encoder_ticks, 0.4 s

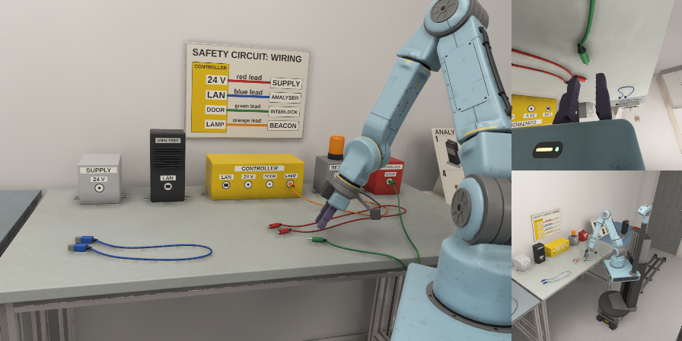R joints 68 34 41 145 -11 -6 -45, 387 -136 877, 40 19 -90, -41 91 1, 26. Torso joints 509. Base. Camera 162 744 1230, 41 -88 -25, -90 -43 6
2824,2430,2514,3694,1925,1981,1532,26,509,0,0,2048

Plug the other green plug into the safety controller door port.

2755,2468,2428,3698,1972,1895,1556,26,509,0,0,2048
